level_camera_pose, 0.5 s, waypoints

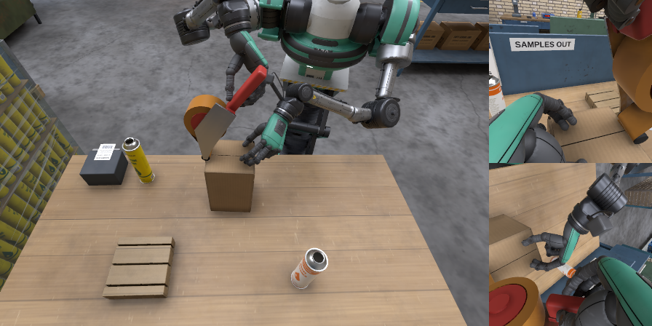R -6 358 474, -33 63 -70, 87 49 3, 17, tips 17 30 124, 22 62 124, 3 62 125, -13 61 122, -28 62 109. L 21 534 464, -68 73 -5, 1 8 100, 48, tips 15 -15 124, 23 -77 126, 6 -78 125, -10 -40 66, -22 -39 59. Base. Camera 784, 2 78 62, 100 -3 0
R499589368467563430587549503017t500500500i500500500m500500500r500500500l500500500 L505633366432573495501508600048t500500500i500500500m500500500r500500500l500500500 B500500500

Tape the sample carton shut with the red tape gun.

R503590368470566431582554517002t507533486i498487495m500495497r500494498l501496499 L506635367433574496501506600051t499499501m498492502r500499499l500500499
